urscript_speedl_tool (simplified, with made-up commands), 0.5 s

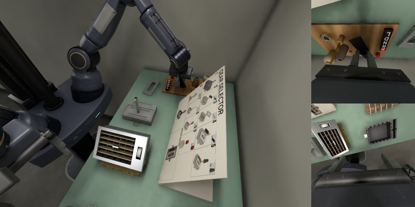R -242 308 80, 0 100 0, -45 0 -89, 110. L 134 519 634, 18 88 43, -93 1 37, 22. Base. Camera 592, -2 75 66, 100 2 0

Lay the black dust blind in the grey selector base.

right: speedl(in_tool([0.000, 0.000, 0.000, 0.00, 0.00, 0.00]), a=5)
right: rq_move(0)
left: speedl(in_tool([0.073, 0.077, -0.155, -0.31, 0.00, -0.59]), a=5)
left: rq_move(255)
set_base([0.000, 0.000, 0.000])
